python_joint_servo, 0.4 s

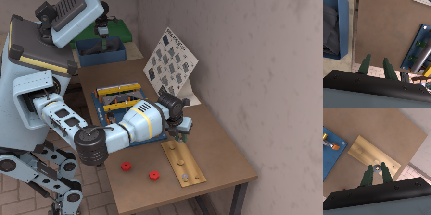R joints 124 74 -92 98 -88 75 -24, 542 -436 145, 30 12 -94, 73 -67 14, 23. L joints 113 78 -69 122 98 -105 45, 395 385 182, 0 0 -100, 1 -100 0, 36. Torso joints 397. Base. Camera 133 -1350 1036, 27 76 -60, 95 -32 2
right.servo_j([2.164, 1.283, -1.609, 1.715, -1.544, 1.301, -0.413])
right.gripper.move(0.023)
left.servo_j([1.968, 1.358, -1.208, 2.122, 1.707, -1.824, 0.785])
left.gripper.move(0.036)
torso.move(0.397)
base.move(0.000, 0.000, 0.000)

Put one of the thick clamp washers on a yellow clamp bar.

right.servo_j([2.163, 1.139, -1.602, 1.964, -1.609, 1.383, -0.535])
right.gripper.move(0.000)
left.servo_j([1.964, 1.359, -1.211, 2.122, 1.704, -1.820, 0.783])
torso.move(0.398)
